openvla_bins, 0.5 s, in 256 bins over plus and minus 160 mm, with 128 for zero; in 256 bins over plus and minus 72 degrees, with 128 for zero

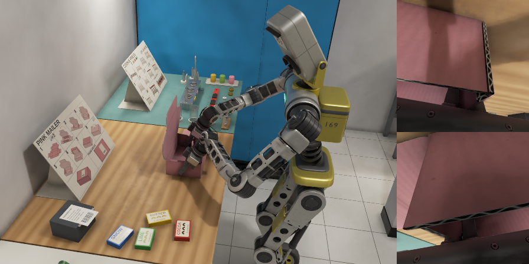R -56 57 1963, -55 66 51, -17 51 -84, 3. L -74 168 1762, -56 67 48, -17 48 -86, 11. Base. Camera 1099, 3 -85 -52

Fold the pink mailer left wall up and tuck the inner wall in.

128 128 128 128 128 128 2 128 136 132 128 128 127 21 128 128 128
